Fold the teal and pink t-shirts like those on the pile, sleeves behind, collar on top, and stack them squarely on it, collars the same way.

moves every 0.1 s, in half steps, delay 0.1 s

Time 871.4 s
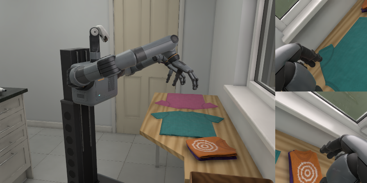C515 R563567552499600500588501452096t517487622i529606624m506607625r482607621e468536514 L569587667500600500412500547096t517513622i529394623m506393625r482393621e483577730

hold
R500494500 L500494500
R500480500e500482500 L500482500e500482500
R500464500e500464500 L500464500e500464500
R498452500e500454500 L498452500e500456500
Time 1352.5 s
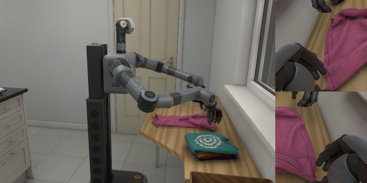C515 R614632584504600505570494571029t517524624i526570624m506570624r485570621e513583531 L623634657502600496457504590029t517476623i526431624m506430625r485430621e545571736

R504508501 L503508495
R502504500
hold
hold
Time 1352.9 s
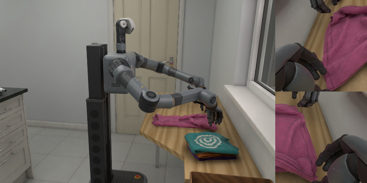C515 R615634584504600504570495571029t517524624i526570624m506570624r485570621e514583532 L624636656501600497458503591029t517476623i526431624m506430625r485430621e546572734

R500504500498500500500 L498504498
R500512500 L498508498
R502518502500498500500 L497512496502500500500
R502522502500498500500 L497514496
R502522502498498502500 L497514496
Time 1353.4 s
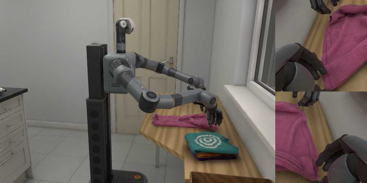C515 R615636584503600503570495571029t517524624i526570624m506570624r485570621e515584533 L623637655501600497458503591029t517476623i526431624m506430625r485430621e546573733

R502522502498498502500 L495514497502500500500
R502518502498498500500 L495512497
R500514500 L498510498
R500508498500498500500
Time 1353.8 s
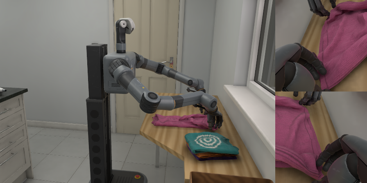C515 R616641585502600502569497572029t517524624i526570624m506570624r485570621e516585535 L623640654501600498458502591029t517476623i526431624m506430625r485430621e546574733

hold
hold
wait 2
R500502500 L500502498
R500504500 L500504498
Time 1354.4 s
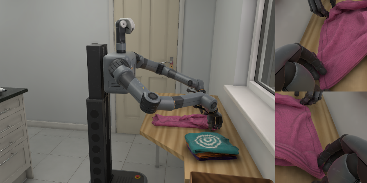C515 R616642584502600502568497573029t517524624i526570624m506570624r485570621e516586535 L623641655501600498458502591029t517476623i526431624m506430625r485430621e546574732

R500506502 L500506500
R500506502
R498504500 L498502500
R498504500 L498502500
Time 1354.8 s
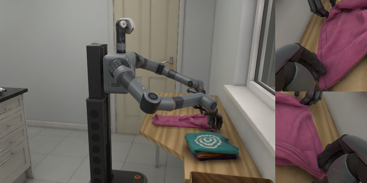C515 R616643584502600502568497573029t517524624i526570624m506570624r485570621e516586535 L623642654501600499458502591029t517476623i526431624m506430625r485430621e546575732

R500504500 L500504500
R500504500 L500504500
R500504500 L500504500
R500504500 L500504500
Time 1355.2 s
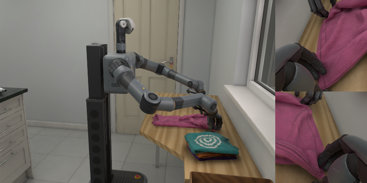C515 R616644584502600502568497573029t517524624i526570624m506570624r485570621e516586536 L623642654501600498458502591029t517476623i526431624m506430625r485430621e546575732

R500504500
R500506500 L500504500
hold
R500506500
